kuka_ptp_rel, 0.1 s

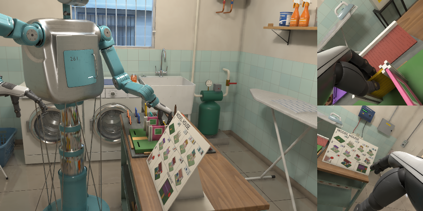R joints 3 112 -51 108 -148 -33 -118, 337 -431 1130, 16 36 -92, 88 38 30, 96, tips 15 -12 123, 21 106 124, 4 106 125. L joints 18 13 -25 82 -19 -79 72, 489 272 915, 2 3 -100, -68 -73 -4, 2, tips 15 -37 125, 24 -53 126, 7 -54 125. Torso joints 496. Base. Camera 1279 -981 1450, -53 80 -27, 83 56 4

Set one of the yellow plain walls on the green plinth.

L: GRIP(4.5)
L: SET_thumb({thumb_x -0.1, thumb_y 0.9, thumb_z 0.0})
L: SET_index({index_x 0.2, index_y -1.0, index_z -0.1})
L: SET_middle({middle_x 0.0, middle_y -1.0, middle_z 0.0})
